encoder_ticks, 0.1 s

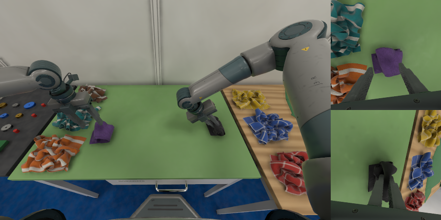R joints 103 18 -130 115 -92 96 -89, 506 -258 842, 2 -69 -72, 3 -72 69, 13. L joints 104 69 -106 128 94 -80 66, 464 342 905, 2 -8 -100, 14 -99 8, 70. Torso joints 646. Base. Head 0 48. Camera 134 2 1369, 67 0 -75, 0 -100 0
3225,2255,572,3355,1001,3142,1032,13,3227,2834,845,3501,3112,1135,2799,70,646,0,0,2048,2049,2594

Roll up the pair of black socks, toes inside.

3232,2296,551,3362,977,3137,1013,6,3227,2834,844,3501,3112,1135,2799,70,646,0,0,2048,2049,2594
